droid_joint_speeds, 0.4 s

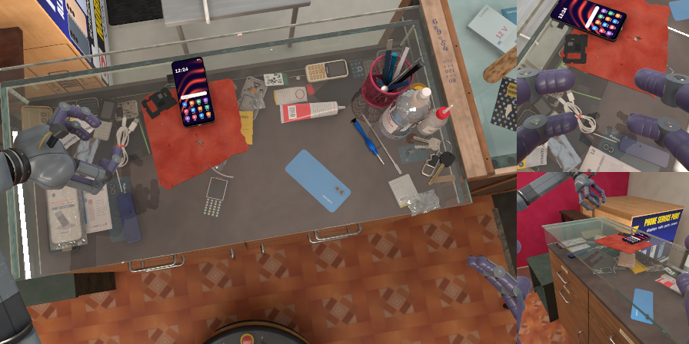R joints 21 43 -18 112 129 -71 21, 543 -28 1152, -14 99 -7, 99 14 7, 151, tips 22 -87 176, 22 87 176, -22 87 176, -22 -87 176. L joints -19 34 66 98 -108 95 -149, 430 667 1070, 64 -18 -75, -33 -94 -6, 49, tips 22 36 162, 22 -33 156, -22 -33 156, -22 33 156. Torso joints 716. Camera 406 291 1952, 17 11 -98, 58 -81 1

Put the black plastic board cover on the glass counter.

[0.00, 0.00, 0.00, 0.00, 0.00, 0.00, 0.00, 0.00, 0.000, 0.000, 0.000, 0.000, 0.000, 0.000, 0.000, 0.000, 0.000, 0.000, 0.000, 0.000, 0.12, 0.45, -0.46, -0.28, -0.25, 0.03, 0.24, 0.70, 0.000, 0.000, -0.006, 0.000, -0.002, -0.002, 0.000, -0.002, -0.002, 0.000, 0.002, -0.002, -0.002]
